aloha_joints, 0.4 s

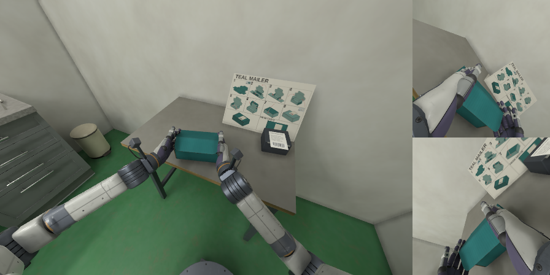R joints 10 14 -39 126 -20 -52 131, 525 7 941, 58 81 -6, 79 -58 -19, 28, tips 55 104 75, 25 138 103, 6 156 99, -20 144 99, -39 123 84. L joints 24 50 -45 124 6 -26 144, 534 74 942, 30 -95 -6, -93 -31 19, 27, tips 56 -104 74, 26 -138 103, 6 -154 100, -21 -144 98, -40 -122 86. Torso joints 625. Base. Head 0 43. Camera 132 -1 1341, 73 0 -68, -1 -100 0
[0.425, 0.876, -0.791, 2.161, 0.100, -0.457, 2.506, 0.29, 0.056, -0.104, 0.074, 0.026, -0.138, 0.103, 0.006, -0.154, 0.100, -0.021, -0.144, 0.098, -0.040, -0.122, 0.086, 0.168, 0.251, -0.679, 2.204, -0.358, -0.911, 2.278, 0.29, 0.055, 0.104, 0.075, 0.025, 0.138, 0.103, 0.006, 0.156, 0.099, -0.020, 0.144, 0.099, -0.039, 0.123, 0.084, 0.625, 0.000, 0.000, 0.000, -0.007, 0.753]

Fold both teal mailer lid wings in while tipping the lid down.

[0.522, 0.923, -0.873, 2.174, 0.247, -0.501, 2.501, 0.30, 0.056, -0.104, 0.074, 0.027, -0.143, 0.098, 0.001, -0.151, 0.105, -0.018, -0.136, 0.106, -0.040, -0.123, 0.085, 0.201, 0.246, -0.682, 2.223, -0.240, -1.011, 2.259, 0.29, 0.056, 0.104, 0.075, 0.026, 0.143, 0.097, 0.002, 0.150, 0.106, -0.017, 0.138, 0.104, -0.040, 0.123, 0.085, 0.625, 0.000, 0.000, 0.000, -0.007, 0.753]
